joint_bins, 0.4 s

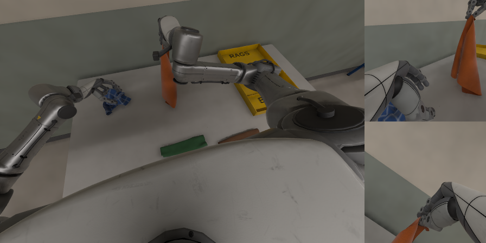R joints 48 42 -53 132 -3 -92 74, 632 -109 1147, 58 4 -82, 82 1 58, 0, tips 17 42 135, 26 52 135, 6 52 136, -11 47 60. L joints 21 54 -30 124 59 -49 40, 574 173 975, -7 -53 -85, -93 35 -14, 49, tips 13 -18 134, 25 -83 136, 6 -84 135, -11 -44 71. Torso joints 784. Base. Camera 114 -18 1461, 41 -14 -90, -31 -95 0

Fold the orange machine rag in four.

124 134 128 129 130 133 130 0 128 128 128 128 128 128 128 128 128 128 128 128 128 126 126 131 118 125 131 121 128 128 128 128 128 128 128 128 128 128 128 128 128 128 128 128
